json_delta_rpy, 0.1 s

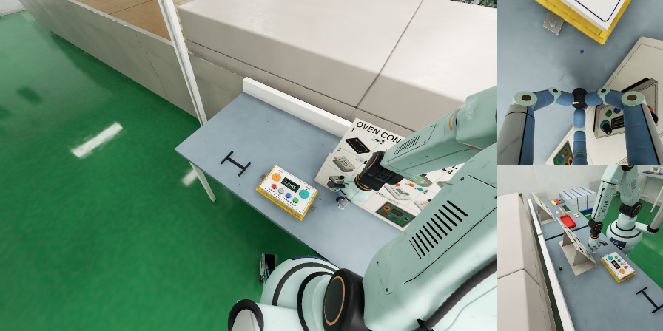R 311 -125 893, 0 0 -100, 87 -50 0, 19, tips 0 -19 132, 15 8 133, -15 8 133. Base. Camera 38 218 1536, 51 6 -86, 12 -99 0

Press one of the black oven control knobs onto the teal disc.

{"arm": {"position": {"x": 0.0, "y": 0.0, "z": 1.0}, "grip": 0.03, "index": {"index_x": -1.0, "index_y": -1.0, "index_z": -0.9}, "middle": {"middle_x": 1.0, "middle_y": -1.0, "middle_z": -0.9}}}
